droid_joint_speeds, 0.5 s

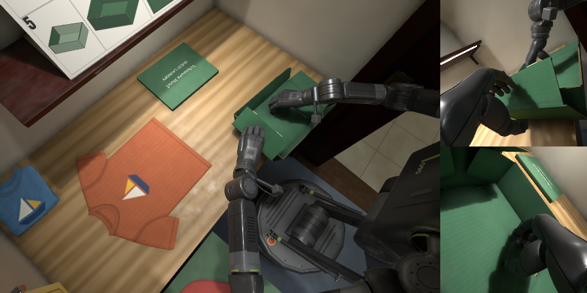R joints 24 35 -42 111 26 -68 27, 446 -130 16, 2 2 -100, 93 38 3, 27, tips 16 29 122, 20 71 125, 4 71 125, -12 73 122, -28 75 110. L joints 46 52 -70 105 115 -18 -58, 439 70 95, 22 -51 -83, -34 76 -56, 65, tips 15 -8 124, 21 -90 125, 4 -86 125, -12 -86 122, -28 -88 109. Torso joints 324. Base. Camera 368 413 857, 19 -31 -93, -76 -64 6

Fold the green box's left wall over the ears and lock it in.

[0.00, 0.00, 0.00, 0.00, 0.00, 0.00, 0.00, 0.64, 0.000, 0.000, 0.000, 0.000, 0.000, 0.000, 0.000, 0.000, 0.000, 0.000, 0.000, 0.000, 0.000, 0.000, 0.000, -0.49, -0.14, 0.51, -0.10, 0.37, -0.17, -0.63, 0.35, 0.000, -0.004, 0.000, -0.002, 0.001, -0.002, 0.000, 0.004, 0.000, 0.000, 0.004, 0.000, 0.000, 0.003, 0.000, 0.000, 0.000, 0.000, 0.000]
